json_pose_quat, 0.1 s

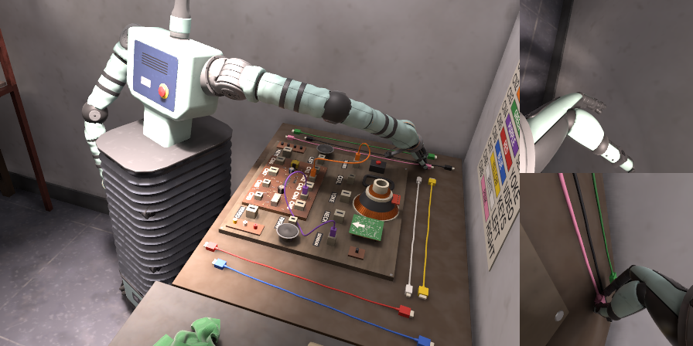R 560 -689 812, 23 -56 -80, 93 37 1, 4, tips 12 28 105, 13 52 107, 5 37 62. L 53 303 588, 94 1 34, -27 -61 74, 81, tips 13 10 103, 18 -89 104, 3 -90 105. Base. Camera -770 -1116 1613, 61 55 -56, 69 -72 4
{"right": {"position": [0.560, -0.689, 0.812], "rotation": [0.266, 0.532, 0.785, -0.174], "gripper": 0.004, "thumb": [0.012, 0.028, 0.105], "index": [0.013, 0.052, 0.107], "middle": [0.005, 0.037, 0.062]}, "left": {"position": [0.053, 0.303, 0.588], "rotation": [0.359, 0.512, 0.256, 0.737], "gripper": 0.081, "thumb": [0.013, 0.010, 0.103], "index": [0.018, -0.089, 0.104], "middle": [0.003, -0.090, 0.105]}, "base": [0.000, 0.000, 0.000]}

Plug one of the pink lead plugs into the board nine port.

{"right": {"position": [0.559, -0.690, 0.809], "rotation": [0.264, 0.531, 0.786, -0.175], "gripper": 0.000, "thumb": [0.014, 0.041, 0.100], "index": [0.016, 0.034, 0.100], "middle": [0.005, 0.037, 0.059]}, "left": {"position": [0.053, 0.303, 0.589], "middle": [0.003, -0.089, 0.105]}}
